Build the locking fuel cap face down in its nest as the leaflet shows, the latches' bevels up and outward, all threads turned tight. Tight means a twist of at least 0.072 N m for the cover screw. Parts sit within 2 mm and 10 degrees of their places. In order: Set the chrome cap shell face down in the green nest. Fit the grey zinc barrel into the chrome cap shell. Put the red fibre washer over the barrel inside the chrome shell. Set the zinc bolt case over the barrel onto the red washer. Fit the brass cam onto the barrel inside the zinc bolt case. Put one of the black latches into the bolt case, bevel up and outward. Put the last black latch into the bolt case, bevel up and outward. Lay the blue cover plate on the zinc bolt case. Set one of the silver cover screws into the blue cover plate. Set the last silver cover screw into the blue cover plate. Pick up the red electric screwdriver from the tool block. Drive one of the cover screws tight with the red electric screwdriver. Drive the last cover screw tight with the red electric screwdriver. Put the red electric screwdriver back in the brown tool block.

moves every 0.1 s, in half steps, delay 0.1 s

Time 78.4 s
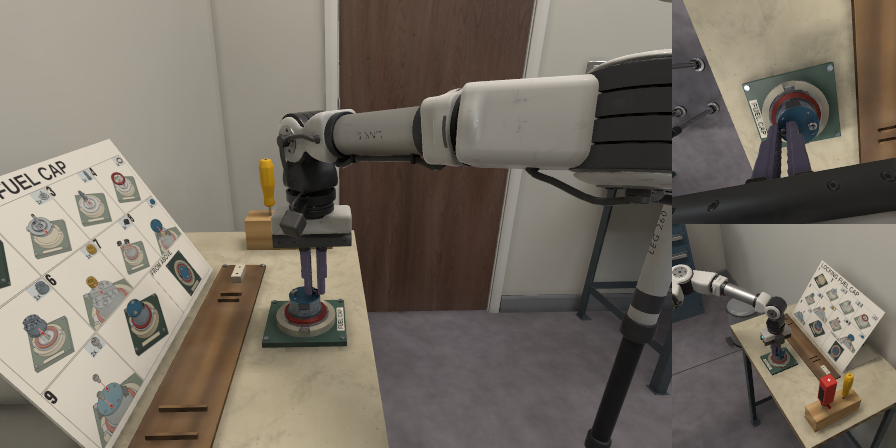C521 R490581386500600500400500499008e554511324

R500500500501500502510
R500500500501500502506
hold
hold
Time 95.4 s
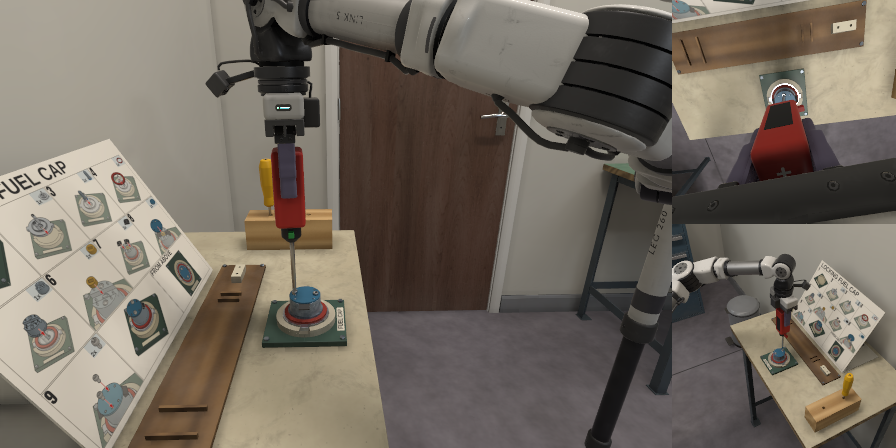C521 R482541386500600500490500599042e550504331

hold
hold
hold
hold
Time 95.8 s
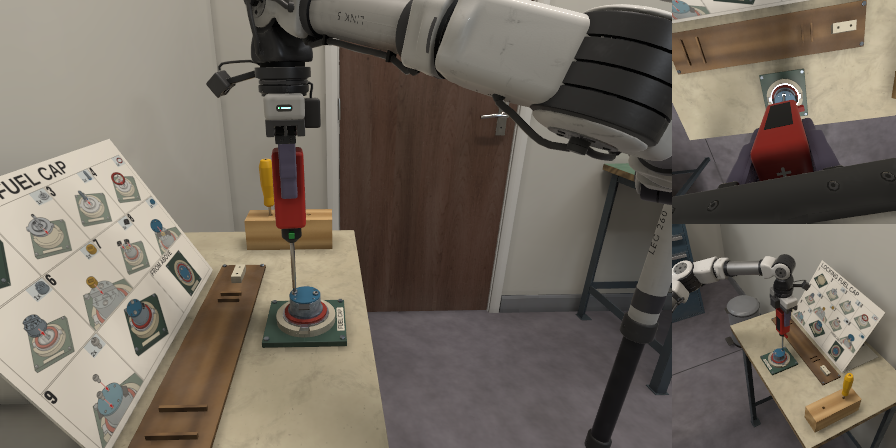C521 R482541386500600500490500599042e550504331

hold
R497512499
hold
hold
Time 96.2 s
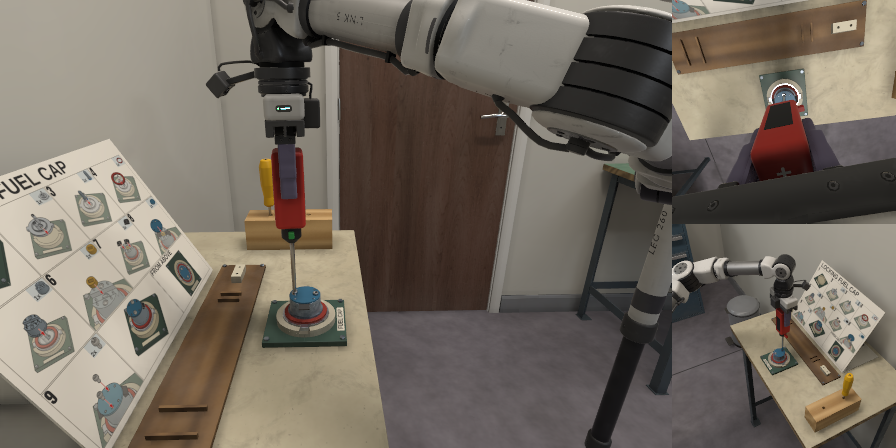C521 R482542386500600500490500599042e550504331

hold
hold
hold
hold
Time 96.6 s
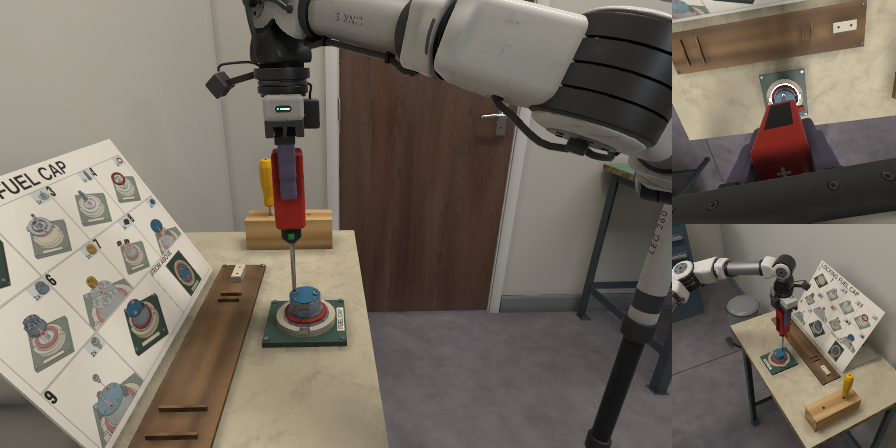C521 R482542386500600500490500599042e550504331

R500512500
hold
hold
hold
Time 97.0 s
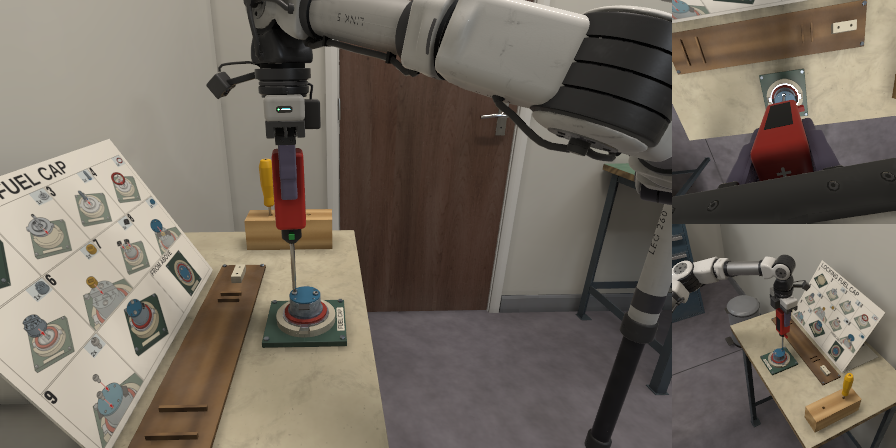C521 R482542386500600500490500599042e550504331

hold
hold
R499512498
hold
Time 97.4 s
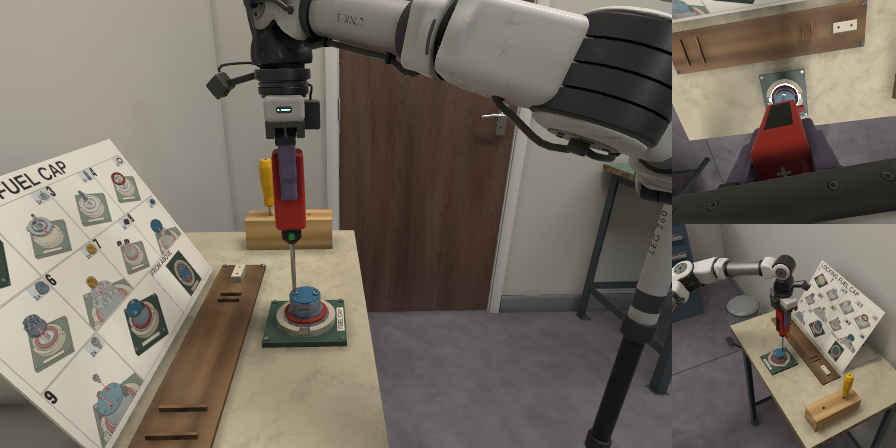C521 R482542386500600500490500599042e550505331

hold
hold
R498512501
hold
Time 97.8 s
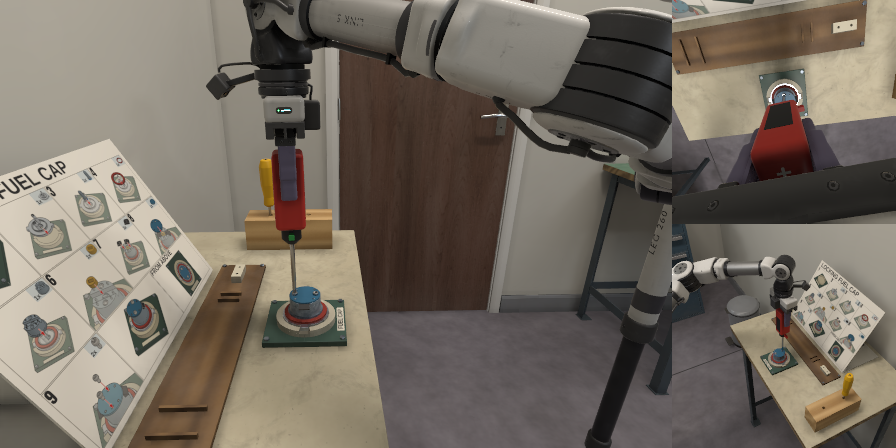C521 R482542386500600500490500599042e550505331

hold
hold
R499512498
hold
